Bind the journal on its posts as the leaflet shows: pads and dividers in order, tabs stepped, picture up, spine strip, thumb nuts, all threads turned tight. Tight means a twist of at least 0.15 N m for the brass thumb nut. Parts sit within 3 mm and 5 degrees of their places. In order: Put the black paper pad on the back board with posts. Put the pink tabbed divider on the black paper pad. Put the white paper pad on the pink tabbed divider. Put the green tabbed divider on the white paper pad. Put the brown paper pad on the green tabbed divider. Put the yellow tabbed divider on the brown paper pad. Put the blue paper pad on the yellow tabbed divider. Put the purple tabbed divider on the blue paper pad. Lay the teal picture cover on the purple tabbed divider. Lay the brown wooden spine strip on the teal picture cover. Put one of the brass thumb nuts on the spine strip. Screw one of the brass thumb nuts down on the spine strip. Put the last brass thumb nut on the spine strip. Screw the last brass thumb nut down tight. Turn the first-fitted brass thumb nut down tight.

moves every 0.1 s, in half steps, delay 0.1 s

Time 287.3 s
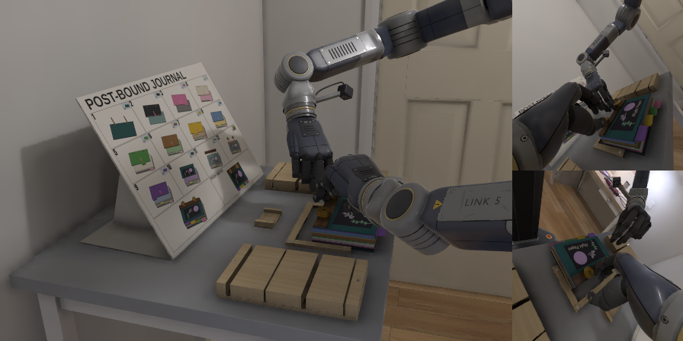C520 R526590466500600500529500404037t515522624i524575625m506573625r490540565l478539559e581524531 L535582435484571569517571431012t515467625i523439625m506440625r490460566l479461560e576538315

R504500501502400499500t500498500e424476422 L509540514
R508500506502404499500i501497500e433466425 L504530507
R508500512502434499500i502497500e457476447 L504520505
R510500518504472499500 L504518505t499504501
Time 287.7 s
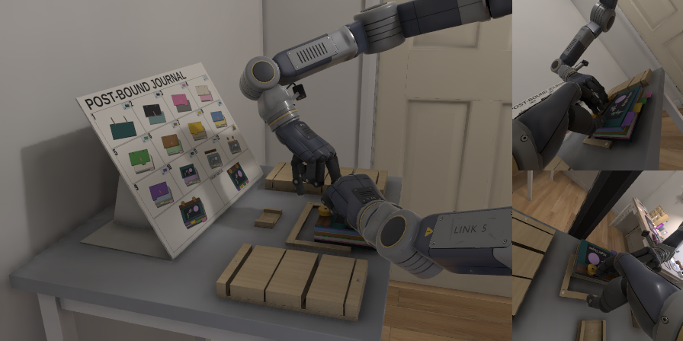C520 R525590463500600498584500446042t515519624i520576626m506575625r490540566l478539559e565519514 L536590437485570569516571431008t516463624i523439625m506440625r490460566l479461560e576543319

R509502522i505496499 L504512507t499506501
R508502525504496499500 Lt499509502
Ri506493499 Lt500511503
Ri506490499 Lt500513503
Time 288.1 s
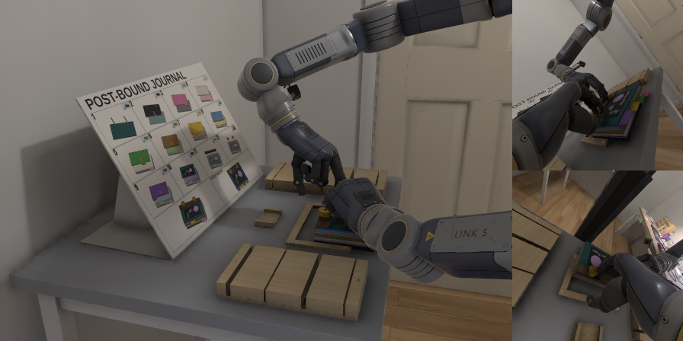C520 R526590463500600498587499451046t515519624i520583625m506576625r490540566l478539559e563518511 L536591437485570569516571431005t514460622i523439625m506440625r490460566l479461560e576544320

R503502520i505486499 Lt501514503
Ri504482499 Lt501516504
Ri501479498 L501508502t502516504
R493502511i499478498m500498500 Lt503517504
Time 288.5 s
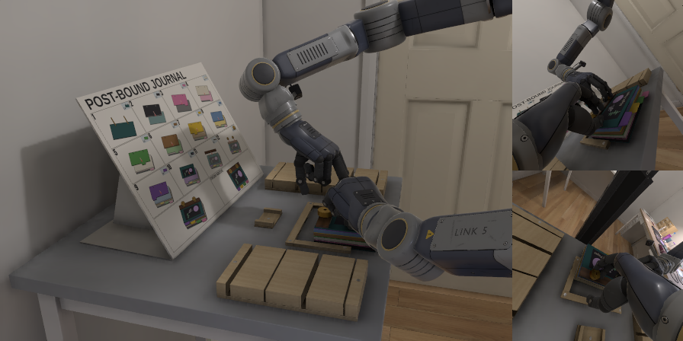C520 R527590465501600499588498452048t515519624i528585626m506578626r490540566l478539559e563518512 L537591438484570569516571431007t513461622i523439625m506440625r490460566l479461560e576544320

R492502509t500502500i497491499 Lt503518504
Rt500504500i495501500m501499499 Lt504519504
Ri494503500 Lt505520504
R496502506t500503500i495501500m501499499 Lt506521504
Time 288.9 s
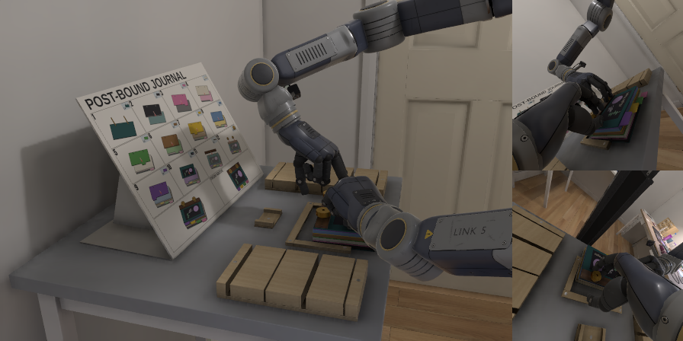C520 R527590465501600499588498452047t515521624i528585625m505580626r490540566l478539559e563518511 L536591438484570569516571432007t513462623i523439625m506440625r490460566l479461560e576544320

Rt500503500i497499500m501499500 Lt506522504
Rt500503500i498499500m501500500 Lt506523504
Rt500503500i499499500 Lt506524504
Ri499499500 Lt507525504
Rt500502500i499499500 Lt507526504
Rt500502500 Lt507527504
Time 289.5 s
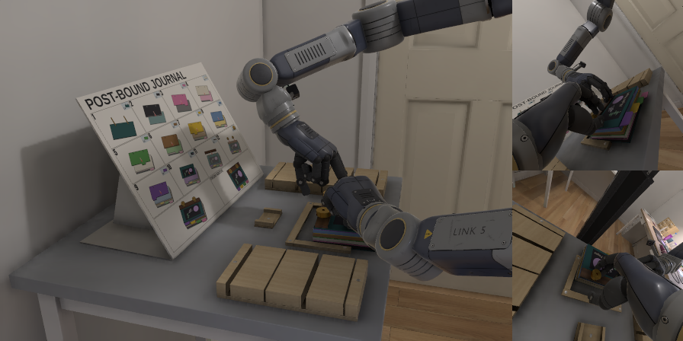C520 R526590465501600499588499452044t515527624i524590625m506582625r490540566l478539559e563518511 L536590438484570570516571432008t514463623i523439625m506440625r490460566l479461560e576544320

Rt500502500 Lt507527504
Rt500502500 Lt507528504
Rt500502500 Lt508528503
Lt508529503
Rt499502500m500499500
Lt508530503
Rt500502500
Rt500502500 Lt508531502
Rm501500500
Rt500501500 Lt507531502
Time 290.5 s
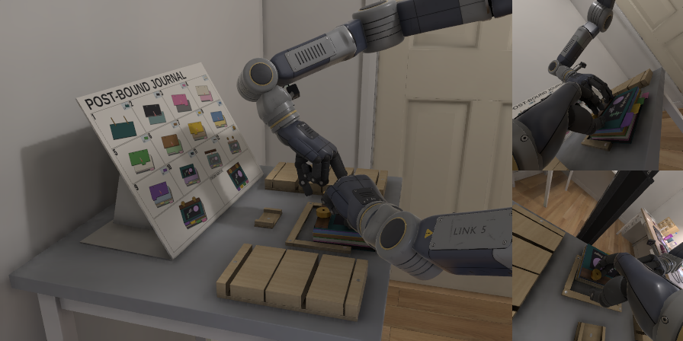C520 R526590465501600499588499452039t515532624i524590625m506582625r490540566l478539559e563518511 L536590438484570570516572432010t516465624i523439625m506440625r490460566l479461560e576544320

Rt500501500 Lt507531503
Rt500501500
Rt500497500
Rt500501499i500496500m500497499r500500499 Lt506531502
Rt501507497i499493500m500494499r500500497l501500498
Rt501514496i499490501m500492499 Lt506530502
Rt501512496m500492499r500500497l501500497
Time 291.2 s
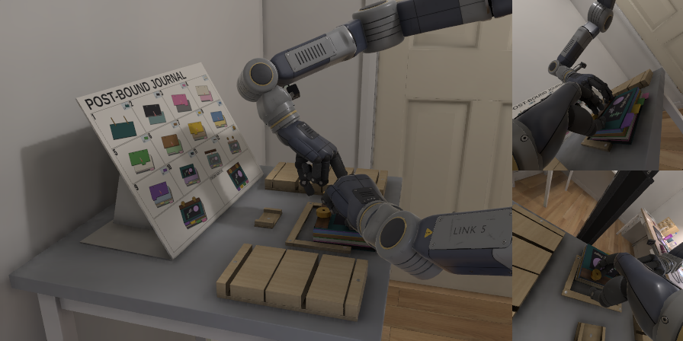C520 R526590465501600499588499452033t516537622i524589625m506581625r490540565l479539558e563518511 L536590438484570570516572432011t516466623i523439625m506440625r490460566l479461560e576544320

Rr500500497
Ri499491500m501494499r500500497l500500498 Lt505530503
Rt500501500r500500497l500500498
Rr500500497l500500498
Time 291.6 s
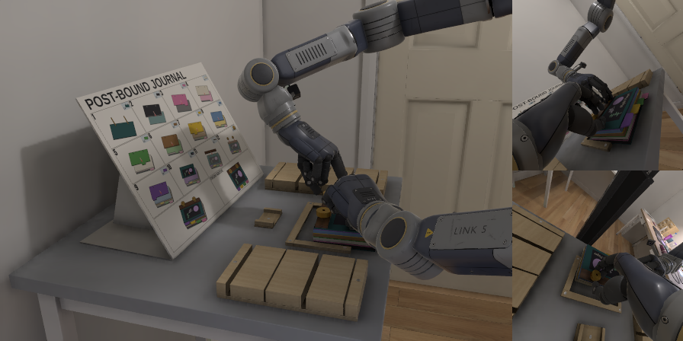C520 R527590465501600499588499452021t517546619i524587626m506578625r490540561l479540555e563518511 L536590438484570570516572432011t516466623i523439625m506440625r490460566l479461560e576544320

Rr500501497l500501498
Rm500494499l500501498 Lt505529503
Rr500501498l500501498 Lt504529503
Rr500501498
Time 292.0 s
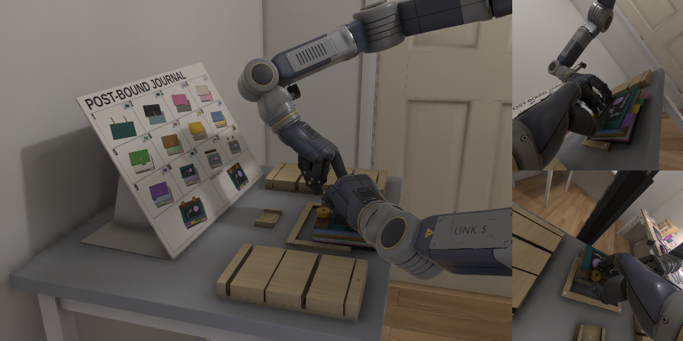C520 R527590464501600499588499452021t517546620i524587626m505578625r490541558l479541553e563518511 L536590438484570570516572432011t516466624i523439625m506440625r490460566l479461560e576544320

Rt500501500i499491500m501494499l500501499
Rr499501499l500501499 Lt503529503
Rt500501500r499502499
Lt503528502
Lt502528502
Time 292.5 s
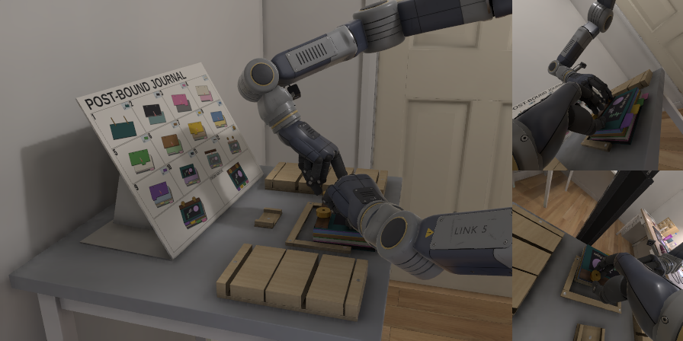C520 R527590464501600499588499452019t517547620i524586626m506577625r490543556l478542551e563518511 L536590438484570570516572432011t515466624i523439625m506440625r490460566l479461560e576544320

hold
hold
Lt502528503
hold
hold
Lt502528503
hold
Lt501527503
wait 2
R497502509503504501500
R497502509503530501500 Lt501526503
R497502509501562504500e537512555
R496502508501580504500t500501499i499491499m500494498e550512568
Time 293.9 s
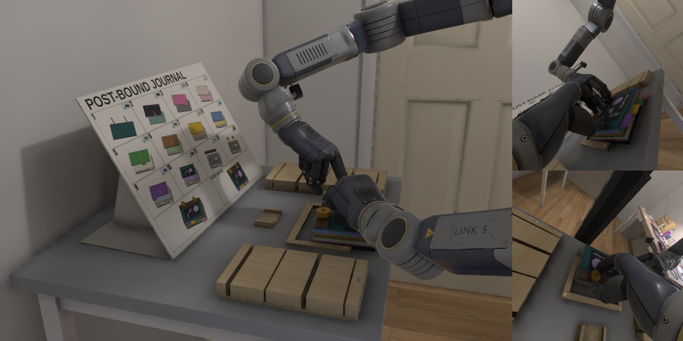C520 R527590465501600500583499445019t517547620i524586626m506576625r490543556l478542551e564519513 L536590438485570570516572432011t515466623i523439625m506440625r490460566l479461560e576544320

R497500505501586502500t500502500i499490499 Lt501525503
R497500505500586500500t500502500e566516565
R499500504500584500500t500502500i500492500m500498500
R503498501498558501500t500503499i500494499m500497500
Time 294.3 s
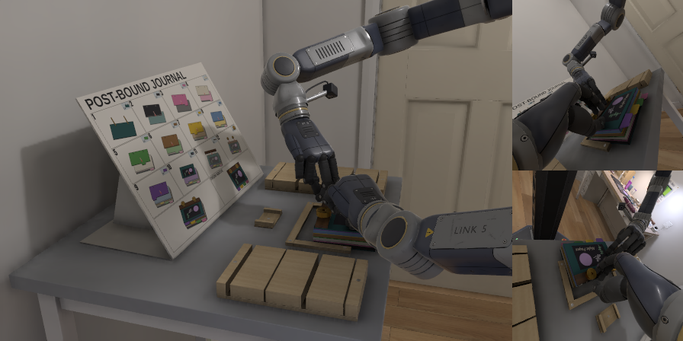C520 R526590465501600500536500407011t517549619i523579625m506570623r490543556l478542551e576522527 L536590438485570570516571432011t515466623i523439625m506440625r490460566l479461560e576544320

Rt500503499m500497500e520500516 Lt501524503
Rt500503500i500497500m500497500
R500500500501500502500t498485506i501501501m500503502r500498505l501498504
Rt498488506i501498501m500499502r500497510l501497509 Lt501523504
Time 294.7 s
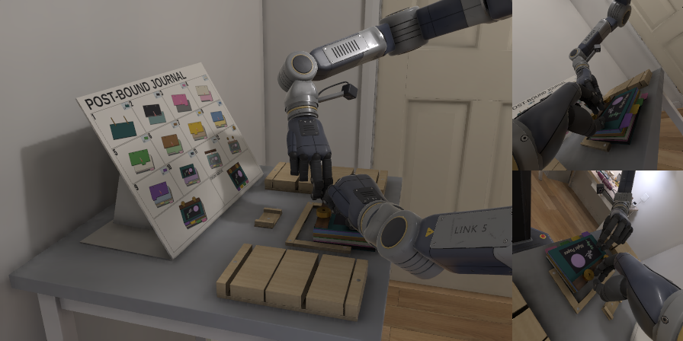C520 R526590466500600500511500401003t517552619i523573624m506567623r490543556l478542551e582523532 L536590438485570570516571432011t515465623i523439625m506440625r490460566l479461560e576544320

Rt499493504i501496501 Lt501523504
Rt500501501m500496501
Rt500503500i500499500m500496500
Rm500495500
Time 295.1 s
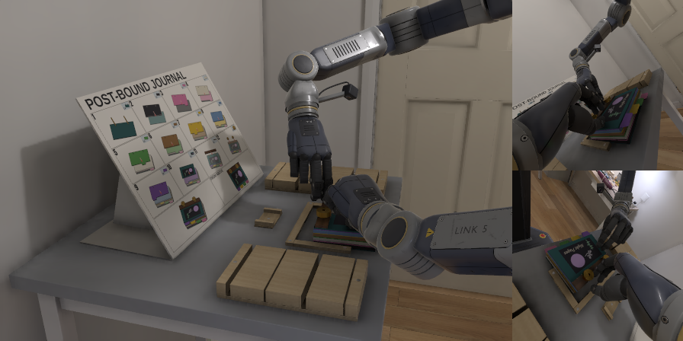C520 R526590466500600500511500401012t515541625i524571626m506566625r490540565l479539560e582523532 L537590438485570570516571432010t515464624i523439625m506440625r490460566l479461560e576544320

Rm500495500
Rm500495500 Lt501525503
Rm500495500
Rm500495500
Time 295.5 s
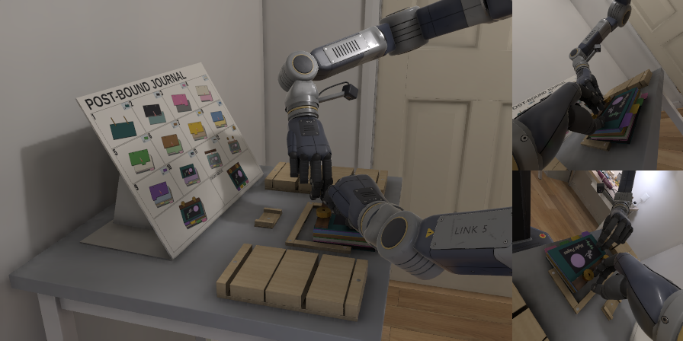C520 R526590466500600500511500401007t515543625i524571626m506559625r490540566l479539560e582523532 L537590438485570570516571432010t515464624i523439625m506440625r490460566l479461560e576544320

Rm500495500
Rm500495500 Lt501526502
Rt500500499i500498499m500500499
Rt500496500i500499500m500504500 L499506496
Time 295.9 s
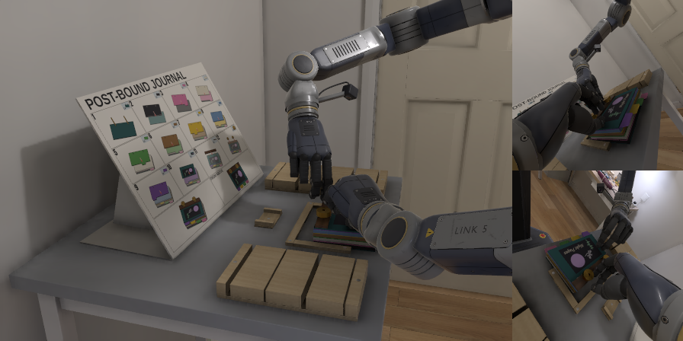C520 R526590466500600500511500401004t515543625i524571626m506553626r490540566l479539560e582523532 L537590438485570570516571432010t515465624i523439625m506440625r490460566l479461560e576544320

R502496499t500486501i500502500m500513500 L497494491
R502490499t500478500i500504500m500519500 L495476485t500524503
R502486499t500481500m500516500 L495464478
R502482499500492500500t500488499 L497470484t498511501
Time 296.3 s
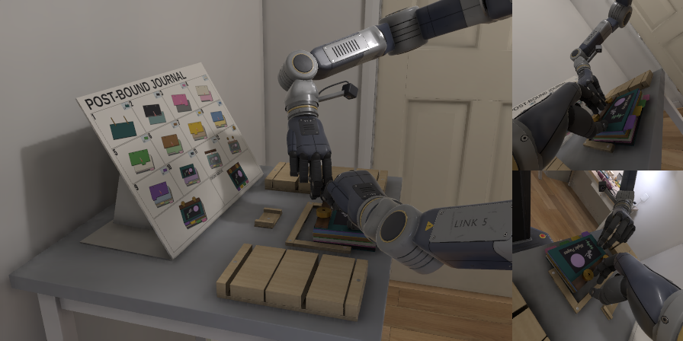C520 R526589466500600500511500401024t515530625i524573626m506566625r490540566l479539560e582522532 L536587437485571569516571431023t517478626i523439625m506440625r490460566l479461560e575541318

R504480499500482500500 Lt499493500
R506482498500466500500 Lt500481499
R508486497500452500500e461484473 Lt500481498
R511490496500444500500e457484466
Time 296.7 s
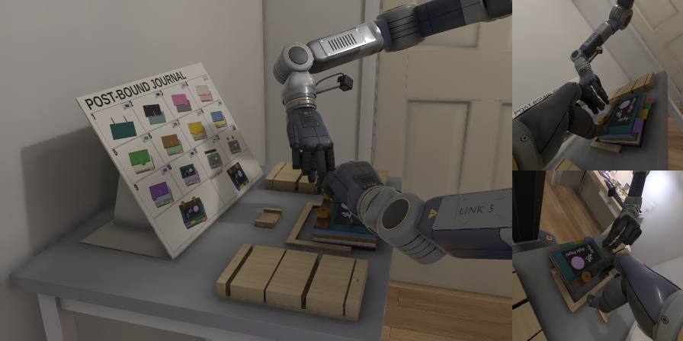C520 R526585465500600500526500403041t515519624i524575625m506575626r490540566l479539560e579521531 L535583434485571569516570431025t515480626i523439625m506440625r490460566l479461560e575538316

R515494495502442499500e460488463
R517498494502442499500e461492460 Lt500498499
R517500494500442500500e464490461
R515500495500450500500
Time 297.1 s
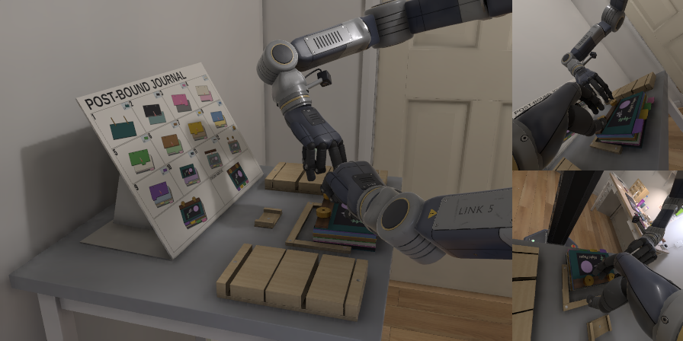C520 R529584464500600500564500423041t515518624i524575625m506575626r490540566l479539560e571518523 L535583434485571569516570431013t515468624i523439625m506440625r490460566l479461560e575538316

R513500496500462500500
R512500498500472500500
R510500499500478500500
R508500497502488499500
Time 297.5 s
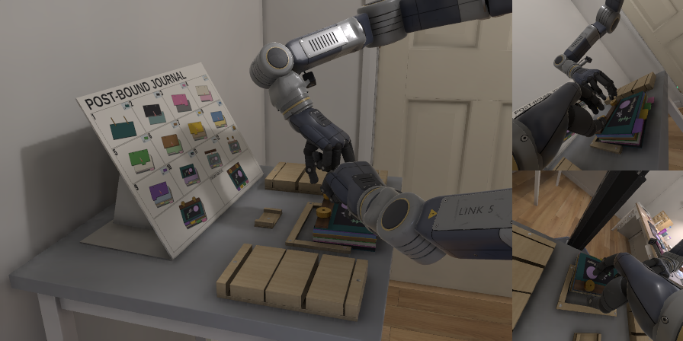C520 R531584463500600500585500447041t515518624i524575625m506575626r490540566l479539560e566517518 L535583434485571569516570431013t515467624i523439625m506440625r490460566l479461560e575538316

hold
R503500501500500500500
hold
hold
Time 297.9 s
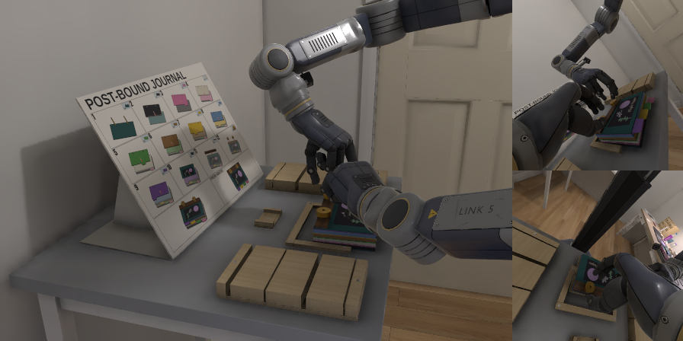C520 R532584463500600500588500452041t515518624i524575625m506575626r490540566l479539560e566516517 L535583434485571569516570431013t515467624i523439625m506440625r490460566l479461560e575538316

hold
L502498499
L499500498
hold
hold
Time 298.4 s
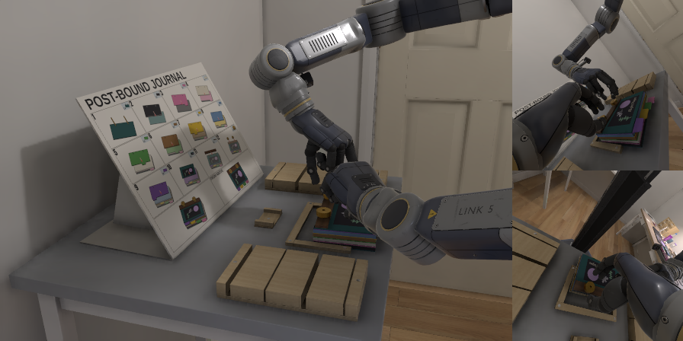C520 R532584463500600500588500452041t515518624i524575625m506575626r490540566l479539560e566516517 L535584434485571569516570431013t515467624i523439625m506440625r490460566l479461560e575538316

R503504501
R503510501
R503516501
R502520499
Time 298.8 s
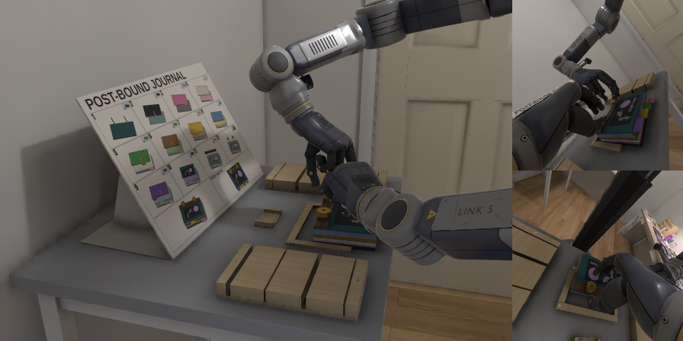C520 R532586463500600500588500452041t515518624i524575625m506575626r490540566l479539560e566517517 L535584434485571569516570431013t515467624i523439625m506440625r490460566l479461560e575538316

R502518499
R503512501e496500495
R503510501
R503506501
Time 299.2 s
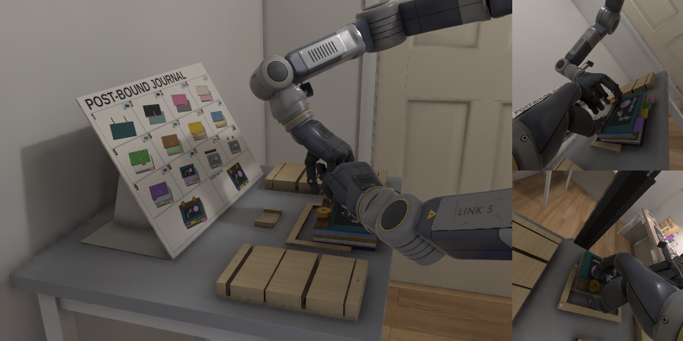C520 R532589463500600500588500452041t515518624i524575625m506575626r490540566l479539560e566519516 L535584434485571569516570431013t515467624i523439625m506440625r490460566l479461560e575538316

hold
R503500501
Rt500505500i500495500m500495500
hold
Rt500505500i500495500m500495500
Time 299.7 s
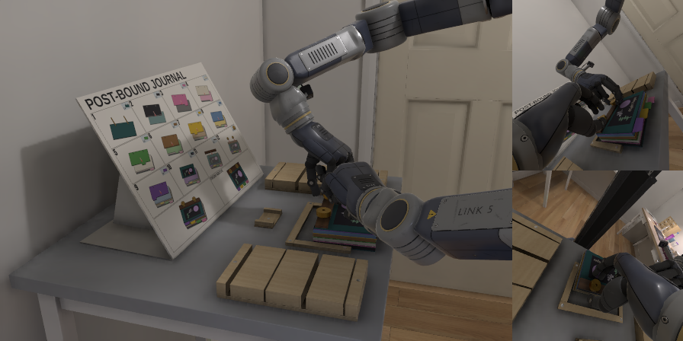C520 R532590463500600500588500452036t515521624i524572626m506572626r490540566l479539560e566519516 L535584434485571569516570431013t515467624i523439625m506440625r490460566l479461560e575538316

Rt500504500i500495500m500495500
Rt500503500i500495500m500495500
Rt500503500i500494500m500494500
Rt500504500i500494500m500494500
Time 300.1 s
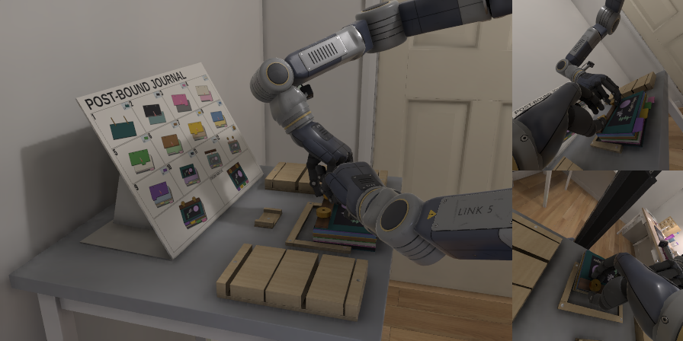C520 R532590463500600500588500452025t515526624i524566626m506566626r490540566l479539560e566519516 L535584434485571569516570431013t515467624i523439625m506440625r490460566l479461560e575538316

Rt500504500i500494500m500494500
Rt500504500i500499499m500500499
Rt500503499i499497499m500497498
Rt501509497i499495498m500494497r500500498l500501498
Rt501513496i498492498m500491497r500500497l501500497
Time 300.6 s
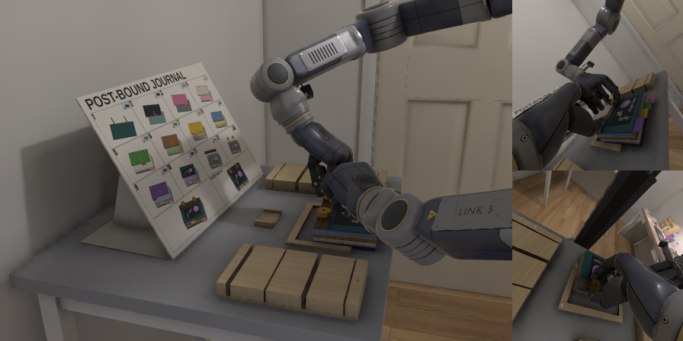C520 R532590463500600500588500452020t515528624i524563626m506563626r490540566l479539560e566519516 L535584434485571569516570431013t515467624i523439625m506440625r490460566l479461560e575538316

R500498500l501500497
R497498503i499492498r500500497l501501497
R491498505t500508498i499494498m500494498r500500497l501500497
R487500506l500500498
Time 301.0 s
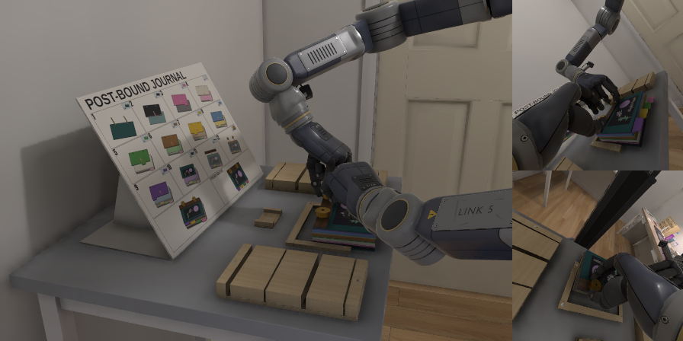C520 R532590463500600500588500452018t515529624i524562626m506563626r490540562l479540556e565519515 L535584434485571569516570431013t515467624i523439625m506440625r490460566l479461560e575538316

R487498506r500501497l500500498
R485498507l500500498
R487500506i499495499r500501497l500501498
R491498505r500501498
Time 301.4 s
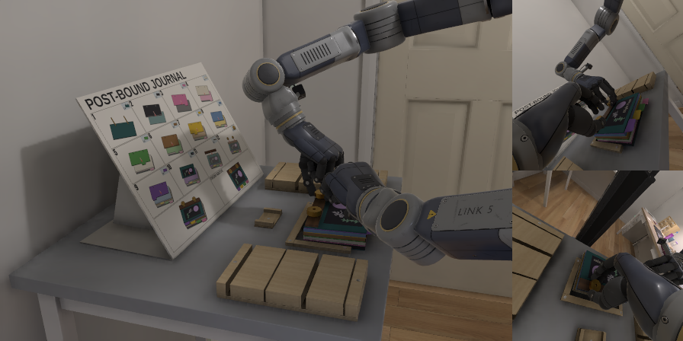C520 R528590465500600500588500452018t515529624i524562625m506562626r490541558l479540553e564519513 L535584434485571569516570431013t515467624i523439625m506440625r490460566l479461560e575538316

R493498504
R495500504r500501499l500501499
hold
R501498502
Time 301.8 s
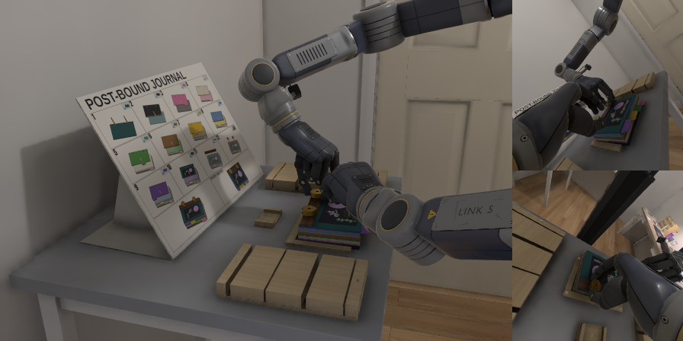C520 R526590465500600500588500452019t515529624i524562626m506562626r490542557l478541551e563519512 L535584434485571569516570431013t515467624i523439625m506440625r490460566l479461560e575538316

Rt500510498i499493498r500501499
Rt500511497m499493497
Rt500513497m499492497
Rt501515496i499491497m500491496 L506508506501498502500
Rt501513497i499492498m500492497 L514524516501494502500
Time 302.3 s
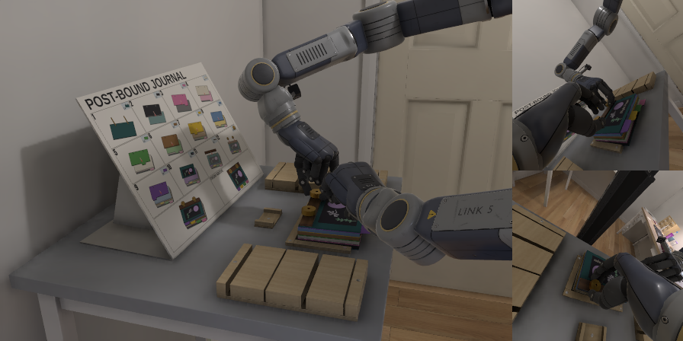C520 R526590465500600500588500452018t515529624i524562626m506562626r490543556l478541551e563519512 L535584434485571569516570431013t515467624i523439625m506440625r490460566l479461560e575538316

Rt500510497i499494498m500493497 L517532520500494500500
L513528513
L506522506500498500500
Rt501510497 L503518501
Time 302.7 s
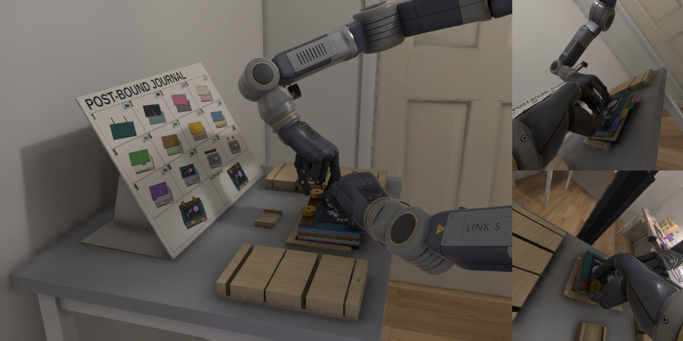C520 R526590465500600500588500452018t515529624i524561626m506562626r490543556l478541551e563519512 L537589437482571569518571432012t515467624i523439625m506440625r490460566l479461560e579544319

R503500501500518500500 L503514501t500504502
R501500502500552500500e526508540
R501500502500576500500t501512497 Lt500509503
R501500502500584500500t503514496m499491496e556514566 Lt500512503
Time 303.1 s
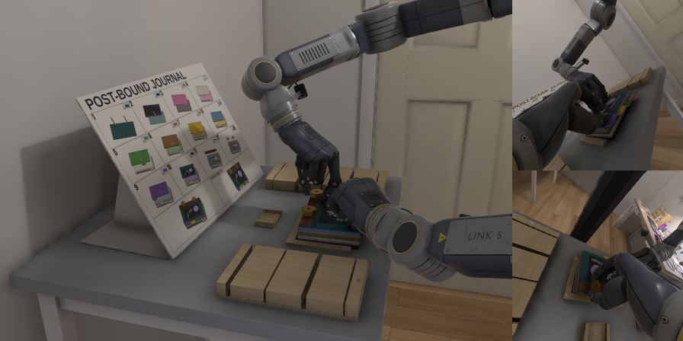C520 R526590465500600500577500437019t514528624i524560625m507563626r490543556l478541551e566520516 L538591437482570569519571432005t515459622i523439625m506440625r490460566l479461560e580546320

R498500501499586503500t505515496i499495498m498487495 Lt500514504
R496500499499586503500t504516496i499494498m498487495e566512560 Lt501515504
R491500497499568503500 Lt501516504
R487500498499534504500 Lt502516503
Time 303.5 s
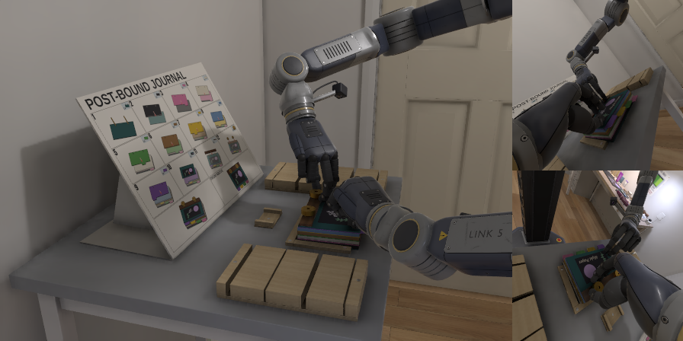C520 R528590466502600500526500403014t516532623i523555623m508567627r490543556l478541551e579523530 L538591438481570569518571432006t514461623i523439625m506440625r490460566l479461560e580546320

R483500499t500512496i500499500m497485495 Lt503517503
Ri500499500 Lt503518503
R481500500501504504500m497485495 Lt504519504
Ri500499500 Lt504520504
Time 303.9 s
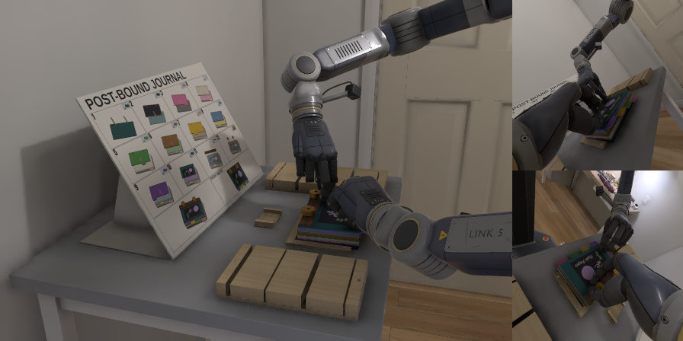C520 R529590465502600499513499401009t518535623i523552623m509566627r490543556l478541551e583523532 L538591438481570569518571432007t513462623i523439625m506440625r490460566l479461560e580546320

Ri500499500m497485495 Lt504521504
Rt499511497 Lt505522504
Rm497484494 Lt505522504
Rt498512496i500499500 Lt505523504
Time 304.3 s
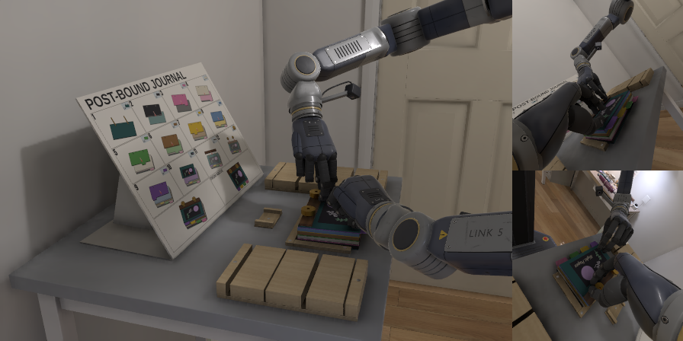C520 R529590465502600499513499401008t518536623i523551623m509566627r490543556l478541551e582523532 L538590438481570569518572433008t514463623i523439625m506440625r490460566l479461560e580546320

Ri500498500m496484494 Lt505524503
R484500501t497508497i500501501m496486495r500500501l500500501 Lt506524503
Rt496497500i501512502m497495497r500499502l501499503 Lt506525503
Rt496485501i501521502m499506497r500498506l501497505 Lt506525503
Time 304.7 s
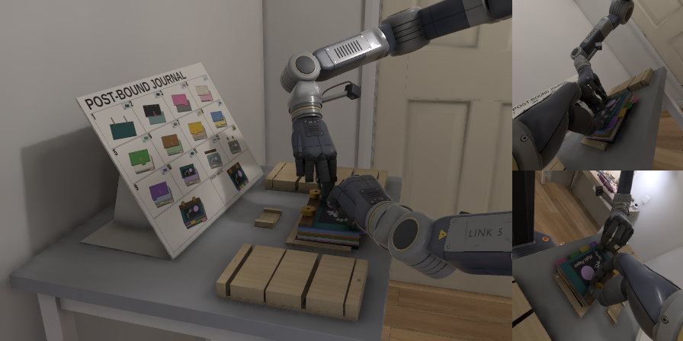C520 R529590465502600499513499401007t519537623i523551623m509566627r490543556l478541551e582523532 L538590438481570569518572433009t514464623i523439625m506440625r490460566l479461560e580546320

Rt496483501i501520501m499509498r500498508l500499504 Lt506526503
Rt497484501i500513501m498509499r500499507l500499503
Rt499493500m496503498 Lt506527503
Rt500498500i500502500l501500502
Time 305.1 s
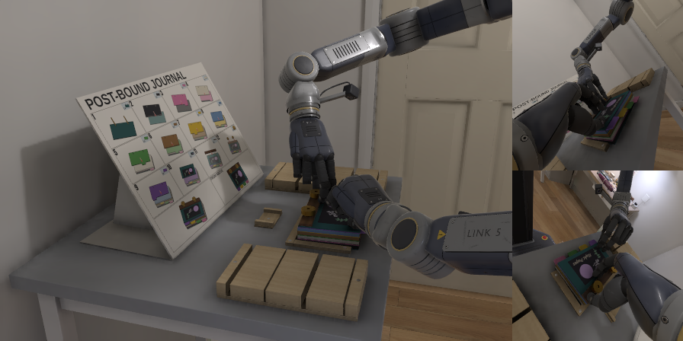C520 R527590465502600500512499401041t515520624i524573625m511578626r490540564l478539556e582523532 L537590438481570569518572433010t516464623i523439625m506440625r490460566l479461560e580546320

Rm495497499 Lt505528503
R494498500501480504500t500501500m495495499l500500502
R492500501501446502500t501502500i500499500m495499499 Lt505528503
R494500500498424501500t501508499i500496499m498496499r500500499l501500500e437488445
